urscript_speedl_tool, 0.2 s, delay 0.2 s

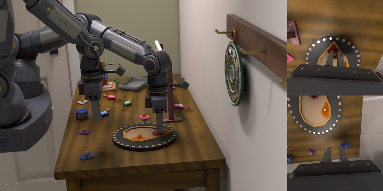R -173 491 1314, 0 100 0, 2 0 -100, 25. L 24 569 1384, 0 100 0, 3 0 -100, 11. Base. Camera 603, -2 31 95, 100 5 0

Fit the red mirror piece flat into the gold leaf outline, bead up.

speedl(in_tool([0.000, 0.000, 0.000, 0.00, 0.00, 0.00]), a=5) # right
rq_move(196) # right
speedl(in_tool([0.000, 0.000, 0.000, 0.00, 0.00, 0.00]), a=5) # left
rq_move(195) # left
set_base([0.000, 0.000, 0.00])
